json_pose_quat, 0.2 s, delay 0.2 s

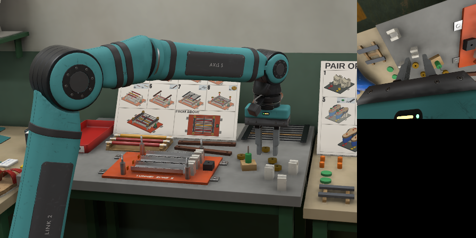R 721 -255 79, 0 0 -100, -27 96 0, 31. Camera -598 -880 598, 79 54 -28, 55 -83 -4
{"arm": {"position": [0.721, -0.255, 0.079], "rotation": [0.000, 0.135, -0.991, -0.002], "gripper": 0.031}}

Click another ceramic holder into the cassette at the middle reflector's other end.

{"arm": {"position": [0.723, -0.261, 0.068], "rotation": [-0.001, 0.135, -0.991, 0.002]}}
